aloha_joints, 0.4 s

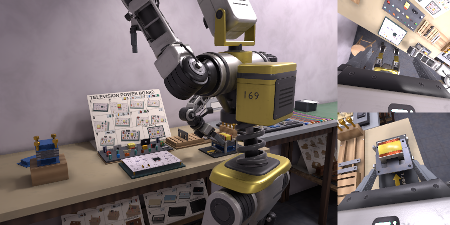R joints 86 32 -129 106 -100 100 7, 315 -296 68, -23 -71 -67, -95 31 0, 96. L joints 142 2 -120 60 -34 98 -132, 441 10 492, 0 0 -100, 0 -100 0, 110. Torso joints 464. Base. Camera -434 782 489, 68 -70 -22, -72 -70 -2
[2.470, 0.027, -2.095, 1.047, -0.587, 1.709, -2.304, 1.00, 1.508, 0.562, -2.248, 1.855, -1.751, 1.744, 0.128, 0.87, 0.464, 0.000, 0.000, 0.000]

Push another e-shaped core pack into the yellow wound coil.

[2.470, 0.027, -2.095, 1.048, -0.587, 1.709, -2.304, 1.00, 1.509, 0.563, -2.247, 1.855, -1.751, 1.744, 0.127, 1.00, 0.464, 0.000, 0.000, 0.000]
